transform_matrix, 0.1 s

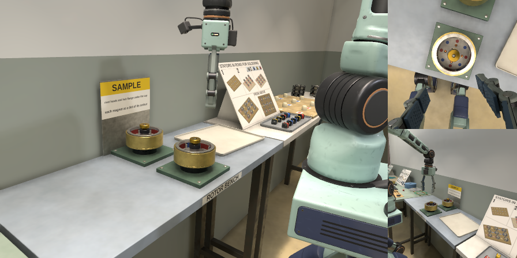R 348 -49 218, 0 0 -100, 36 -93 0, 80. Base. Camera 61 640 358, 42 -86 -29, -89 -45 4
matrix: 0.931 0.364 0.003 0.348 0.364 -0.931 0.000 -0.049 0.002 0.001 -1.000 0.218; gripper: 0.080
base: 0.000 0.000 0.000

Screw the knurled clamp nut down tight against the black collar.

done
